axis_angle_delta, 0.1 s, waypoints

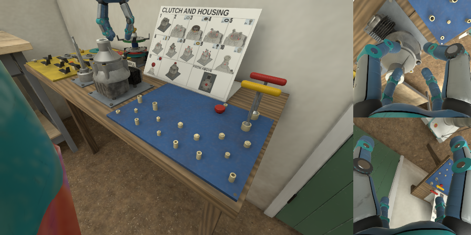R 382 -249 1301, 0 0 -100, 0 100 0, 126, tips 0 -73 123, 72 0 123, 0 72 123, -72 0 123. L 357 548 1007, 0 1 -100, 23 -97 -1, 50, tips 0 31 123, 31 0 123, 0 -32 123, -32 0 123. Base. Head 47 37. Camera 135 64 1089, 54 58 -61, 73 -68 0

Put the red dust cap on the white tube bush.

right position: 0.1 0.0 0.0
left position: 2.9 -5.7 -2.0; rotation: -0.07 -0.05 1.00 2.3; gripper: 5.0; thumb: 0.0 0.0 0.0; index: 0.0 0.0 0.0; middle: 0.0 -0.1 0.0; ring: 0.0 0.0 0.0
base: -0.1 0.0 0.0
head: -0.9 -0.6
